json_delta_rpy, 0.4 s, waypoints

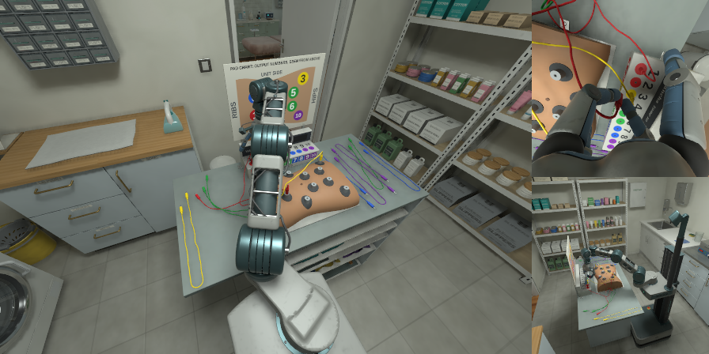R 653 -116 1047, -1 0 -100, 87 -49 -1, 5, tips 0 -12 157, 97 0 156, 0 12 157, -97 0 156. Base. Camera 15 132 1570, 65 -27 -71, -38 -93 0

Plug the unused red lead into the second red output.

{"arm": {"position": {"x": 39.1, "y": 5.0, "z": -26.8}, "rotation": {"roll": -0.3, "pitch": -0.5, "yaw": -0.2}, "grip": 0.00, "thumb": {"thumb_x": 0.0, "thumb_y": 18.1, "thumb_z": -11.1}, "index": {"index_x": 0.0, "index_y": 0.0, "index_z": 0.1}, "middle": {"middle_x": 0.0, "middle_y": -28.2, "middle_z": -20.2}, "ring": {"ring_x": -0.5, "ring_y": 0.0, "ring_z": -0.4}}}
